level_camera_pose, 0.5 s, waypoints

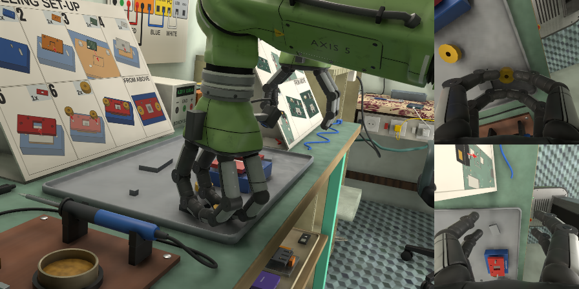R 167 138 826, 0 100 0, 91 0 -41, 94, tips 18 -55 146, 18 55 147, -18 55 147, -18 -55 147. L 13 215 494, -2 100 2, 64 2 -77, 18, tips 18 16 130, 18 -18 130, -18 -5 130, -18 6 130. Base. Camera 222, 2 24 97, 100 -8 0
R542535456500600500591500459094t500500500i500500500m500500500r500500500 L503554374498600502564502423018t500500500i500500500m500500500r500500500 B500500500

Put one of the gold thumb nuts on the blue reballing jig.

L503546374498600502564502423003t500493497i500512495m500511494r500488494
